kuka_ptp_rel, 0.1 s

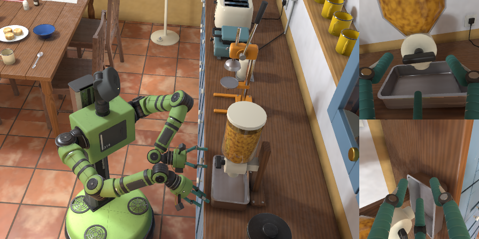R joints 91 11 -61 66 -112 65 71, 683 58 151, 60 53 -60, -7 -72 -69, 41. L joints 129 13 -128 113 -130 115 149, 554 199 179, 71 71 0, 66 -67 34, 87. Torso joints 595. Camera 1272 -708 1501, -51 52 -69, 67 74 6

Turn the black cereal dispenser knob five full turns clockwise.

R: PTP_REL {A1 0.04, A2 -0.14, A3 -0.02, A4 -0.23, A5 0.02, A6 -0.03, A7 -0.09}
L: PTP_REL {A1 -0.03, A2 1.05, A3 -1.28, A4 -1.41, A5 -1.51, A6 -2.20, A7 -0.29}
